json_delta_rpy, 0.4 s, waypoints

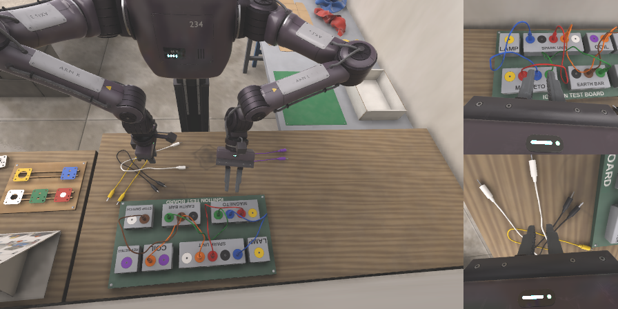R 339 -138 958, 0 0 -100, 100 -8 0, 18. L 500 124 1037, 71 -10 -69, -14 -99 0, 21. Base. Camera 769 37 1722, -49 12 -87, 9 99 9

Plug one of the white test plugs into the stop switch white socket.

{"right": {"position": {"x": -4.7, "y": -32.4, "z": -73.9}, "rotation": {"roll": -0.1, "pitch": -0.2, "yaw": 2.7}}, "left": {"position": {"x": -22.4, "y": -28.6, "z": 40.6}, "rotation": {"roll": 0.1, "pitch": 1.0, "yaw": -4.0}}, "base": {"forward": -0.1, "left": 0.0, "turn_left": 0.0}}
